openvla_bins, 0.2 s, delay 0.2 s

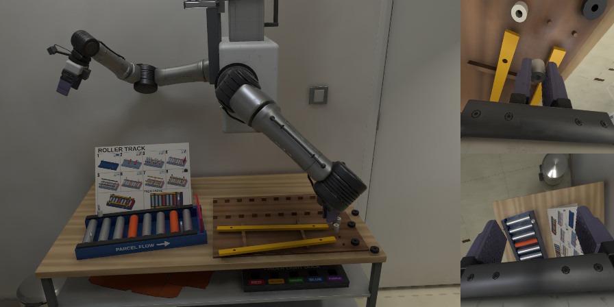R -583 -237 1349, -48 82 31, -3 -37 93, 94. L 354 223 1327, 3 93 38, 23 36 -90, 18. Base. Camera 810, -3 -93 -37

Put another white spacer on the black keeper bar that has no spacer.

128 128 128 128 128 128 255 91 124 129 128 128 128 43 128 128 128
